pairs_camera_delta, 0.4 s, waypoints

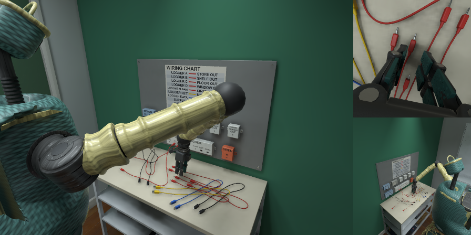R 25 320 1197, -8 92 39, 52 -30 80, 28. Camera 766, -2 -94 -34

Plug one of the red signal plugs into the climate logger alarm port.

position x=+1 y=+9 z=+3 rotation rx=+0.0 ry=+0.2 rz=-0.2
